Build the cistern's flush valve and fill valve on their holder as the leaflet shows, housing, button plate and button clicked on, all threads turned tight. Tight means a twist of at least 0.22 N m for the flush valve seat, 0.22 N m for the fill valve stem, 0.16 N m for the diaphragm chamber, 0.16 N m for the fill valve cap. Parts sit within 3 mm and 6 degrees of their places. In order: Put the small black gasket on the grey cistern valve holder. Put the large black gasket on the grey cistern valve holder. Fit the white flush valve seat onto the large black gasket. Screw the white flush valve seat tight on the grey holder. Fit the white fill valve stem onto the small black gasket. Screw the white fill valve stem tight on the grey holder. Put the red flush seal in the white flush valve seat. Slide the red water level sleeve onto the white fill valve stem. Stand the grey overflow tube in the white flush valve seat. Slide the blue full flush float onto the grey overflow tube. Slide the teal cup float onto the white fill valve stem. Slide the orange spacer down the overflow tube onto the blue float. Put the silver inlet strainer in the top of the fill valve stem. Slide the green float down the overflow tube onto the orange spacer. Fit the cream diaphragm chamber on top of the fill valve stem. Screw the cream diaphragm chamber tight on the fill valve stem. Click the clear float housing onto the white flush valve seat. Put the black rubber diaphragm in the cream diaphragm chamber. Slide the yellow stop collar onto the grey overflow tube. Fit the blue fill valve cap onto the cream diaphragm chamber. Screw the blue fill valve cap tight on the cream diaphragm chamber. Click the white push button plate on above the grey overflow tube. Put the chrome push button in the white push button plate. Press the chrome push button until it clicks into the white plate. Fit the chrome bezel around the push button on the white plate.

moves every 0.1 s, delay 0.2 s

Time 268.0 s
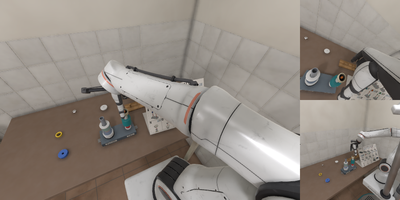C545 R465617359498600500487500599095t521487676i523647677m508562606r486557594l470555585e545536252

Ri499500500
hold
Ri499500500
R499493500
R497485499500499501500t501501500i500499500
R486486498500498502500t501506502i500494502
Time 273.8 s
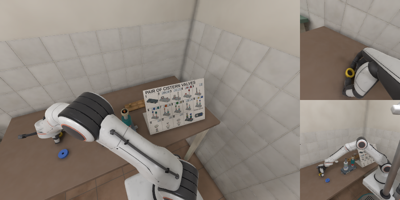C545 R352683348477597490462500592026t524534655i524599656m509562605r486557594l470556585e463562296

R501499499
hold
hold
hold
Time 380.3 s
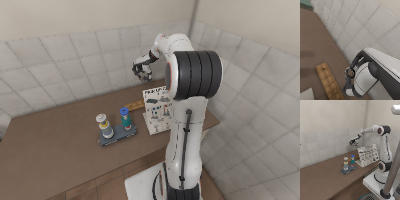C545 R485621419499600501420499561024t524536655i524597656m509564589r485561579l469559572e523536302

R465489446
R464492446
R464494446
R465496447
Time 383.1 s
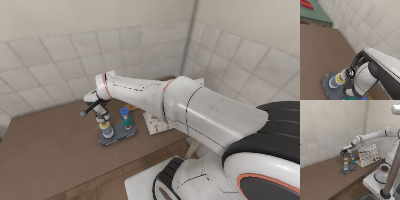C545 R436627346497600500420497560024t524536655i524597656m509564589r485561579l469559572e538533261

R501505500
R501504500t500505499i501496499
R501501500500499500500t500501500i500499500
Rt500499500i500501500
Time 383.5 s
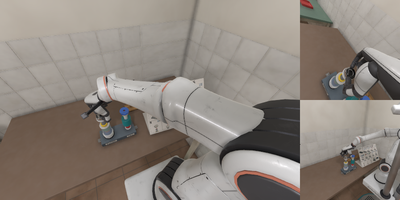C545 R436629346497600500420497560024t524536655i524597656m509564589r485561579l469559572e537533261

R500498500500499500500t500498500i500501500
Rt500498500i500502500
R501499500t500497500i500502500
Rm500498507r500499502l500499502
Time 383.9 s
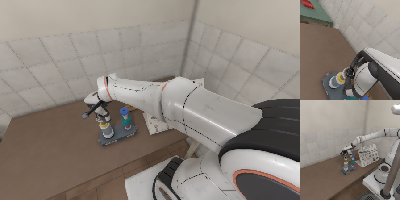C545 R436629346497600500419497559026t524534655i524599656m509564589r485561579l469559572e537533261

Rm500499508r500497509l501497508
Rm500500508r500498506l501498505
R501495500i499501500m500500508r501496506l502497505
R500482500t499500500m500499507r501497505l501498504
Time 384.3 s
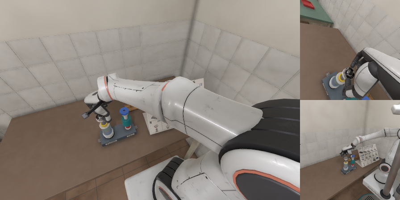C545 R436629346497600500419497559029t524531655i524601657m509563596r485559585l469557578e537533261

R496469499t499498505i499503505m500499506
R487459497t496494513i498508515r500500503l500500502
R476456494499500499500t499490519i499506517r499501502l500501502
R466460492t499491514
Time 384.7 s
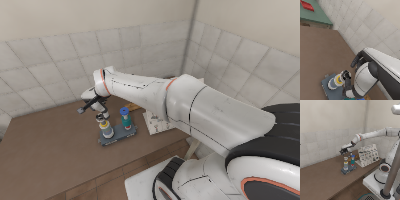C545 R435620345497600500420497559032t523530659i522604661m509562604r487555591l470554582e538533260

R460469491499500499500t500493507i500502505r500501502l500501502
R459478491499500499500t500498501r500501501
R465489492t500501500
R475501494500500500500t501504499l501500500
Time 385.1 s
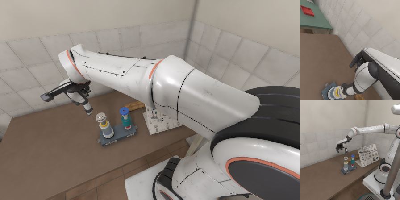C545 R420605342499600500420499560047t521518676i521611676m509562605r486557594l469556584e535532266

R486507496t500501500
R495505498
hold
hold
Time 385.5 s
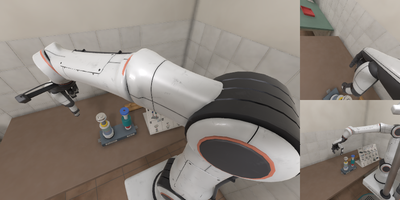C545 R410605339500600499420501560045t521521676i521612677m509562605r486557594l470556585e528531271

hold
hold
hold
hold
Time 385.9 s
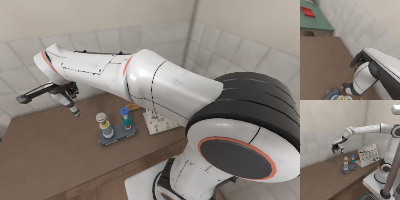C545 R410605339499600499420500560045t521520676i521612677m509562605r486557594l470556585e528531271

hold
hold
hold
hold
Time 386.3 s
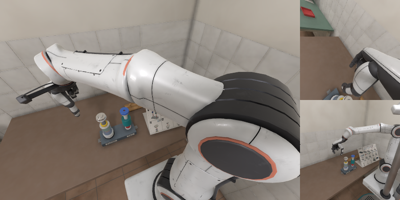C545 R410605339499600499420500560045t521520676i521612677m509562605r486557594l470556585e528531271

hold
hold
hold
hold
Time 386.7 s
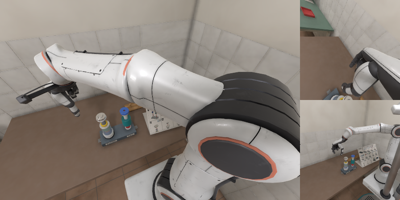C545 R410605339499600499420500560045t521520676i521612677m509562605r486557594l470556585e528531271

done
